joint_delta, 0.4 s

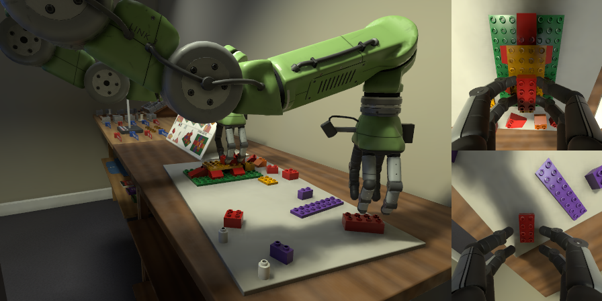R joints 4 22 24 60 130 135 69, 595 -237 816, 1 0 -100, 55 84 0, 41, tips 18 -29 147, 18 28 146, -18 29 147, -18 -29 147. L joints -6 -13 62 58 131 133 47, 495 153 809, 1 0 -100, -1 100 0, 25, tips 18 20 145, 18 -21 145, -18 -20 145, -18 21 145. Torso joints 675. Base. Camera 174 -596 1018, 37 90 -23, 93 -38 0

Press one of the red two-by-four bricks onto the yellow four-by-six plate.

R499508474497525463527501t500500500i500501500m500500500r500500500 L501497502502500502498488t500501500i500499500m500499500r500501500 B500500500
